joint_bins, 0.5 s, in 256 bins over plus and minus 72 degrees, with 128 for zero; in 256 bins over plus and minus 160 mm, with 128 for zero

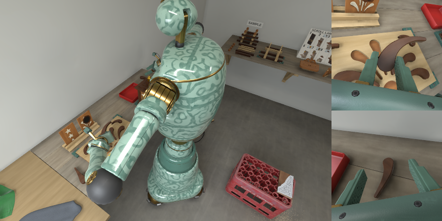R joints 55 88 -101 106 -62 -18 -31, 416 -453 873, 78 19 -60, 24 -97 0, 74. L joints 27 81 -66 122 -80 8 -35, 366 242 901, 47 -67 -58, -68 -69 24, 29. Torso joints 369. Base. Camera -111 680 1667, 21 -68 -71, -94 -33 3

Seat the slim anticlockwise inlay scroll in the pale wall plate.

128 128 128 128 128 128 128 170 131 139 125 127 87 150 138 43 128 128 128 128
